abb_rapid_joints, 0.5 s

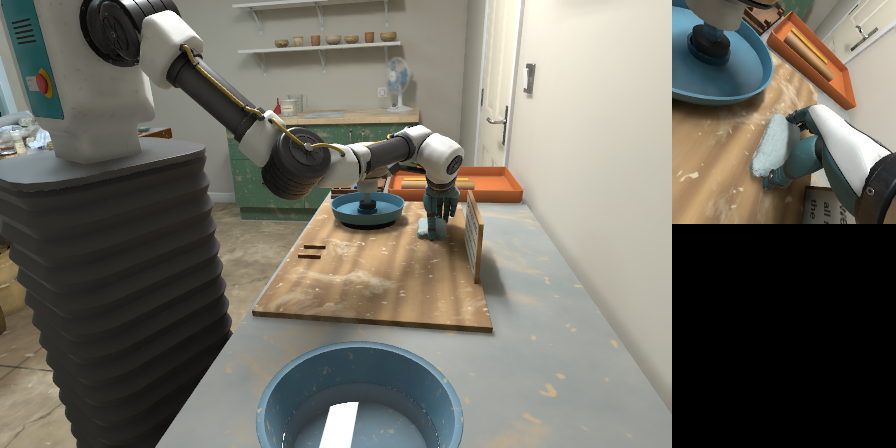R joints 16 42 73 62 -63 -38, 482 -489 26, 0 0 -100, 93 37 0, 96, tips 15 -6 125, 21 104 125, 4 107 124, -12 103 122, -28 102 104. Torso joints 449. Base. Camera -406 -890 412, 73 58 -36, 60 -80 -5
MoveAbsJ [16.0,42.0,72.8,61.6,-62.7,-38.2], vmax, fine, tool0;
g_MoveTo 96.0;
Set_thumb [14.9,-5.8,124.9];
Set_index [20.6,103.9,124.8];
Set_middle [4.1,106.5,124.5];
Set_ring [-12.2,103.4,121.9];
Set_little [-27.9,101.6,103.7];
Set_torso [448.8];
Set_base [0.0,0.0,0.0];

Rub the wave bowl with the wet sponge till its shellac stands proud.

MoveAbsJ [16.0,42.2,73.1,61.6,-63.1,-37.9], vmax, fine, tool0;
g_MoveTo 40.3;
Set_thumb [15.9,31.5,124.4];
Set_index [20.7,81.5,128.1];
Set_middle [4.2,90.4,125.2];
Set_ring [-12.1,94.7,121.8];
Set_little [-28.0,96.5,106.4];
Set_base [0.1,0.1,0.0];
